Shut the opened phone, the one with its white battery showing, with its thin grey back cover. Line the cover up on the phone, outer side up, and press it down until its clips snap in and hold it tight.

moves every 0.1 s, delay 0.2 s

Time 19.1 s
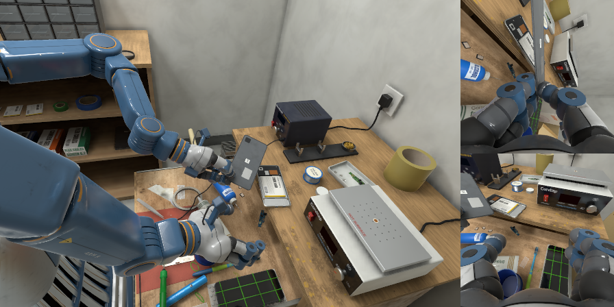C542 R515621327579542544548500412086t500445616i515553617m484553617e449528280 L509624369591541491536414463000t500511615i515492620m485493619e418581437

L511504495487490494500
L511505495488490494500
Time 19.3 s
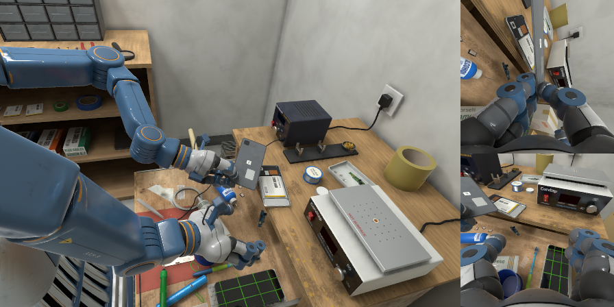C542 R515621327579542544548500412086t500445616i515553617m484553617e449528280 L512625368594535496533408478000t500511615i515492620m485493619e419592433

L511505494488490493500
L512507494488489493500
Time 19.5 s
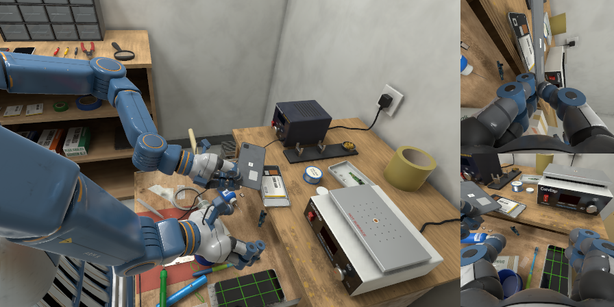C542 R515621327579542544548500412086t500445616i515553617m484553617e449528280 L515626367595530501530405489000t500511615i515492620m485493619e420598430

L517511492491489493500e513513471
L522515489495489492500e520500466
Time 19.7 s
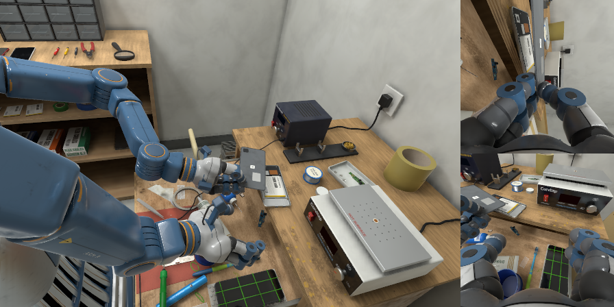C542 R515621327579542544548500412086t500445616i515553617m484553617e449528280 L518628366596526506526403501000t500511615i515492620m485493619e420604425

L523516489501492494500e521495465
L520515490504496498500e515497471
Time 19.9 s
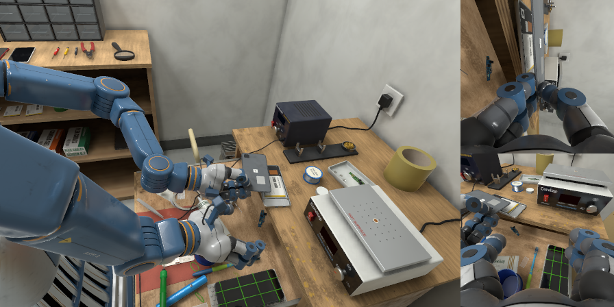C542 R515621327579542544548500412086t500445616i515553617m484553617e449528280 L521630364597522511521402506000t500511615i515492620m485493619e422605422

L512508495504499499500
L503502498502500500500
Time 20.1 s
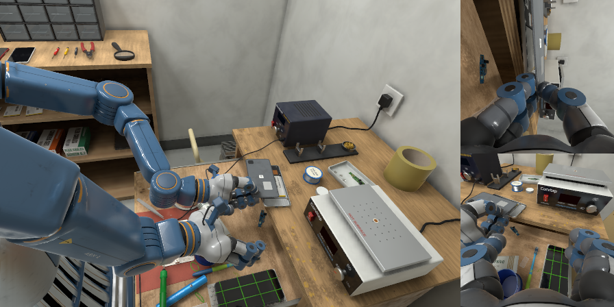C542 R515621327579542544548500412086t500445616i515553617m484553617e449528280 L528635361597518517517402505000t500511615i515492620m485493619e428604411

hold
hold
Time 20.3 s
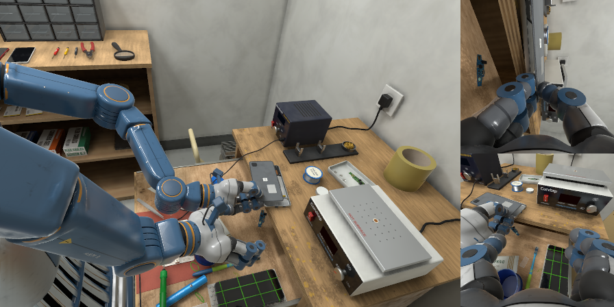C542 R515621327579542544548500412086t500445616i515553617m484553617e449528280 L529635361597517517517401503000t500511615i515492620m485493619e429604409

L500500501
hold
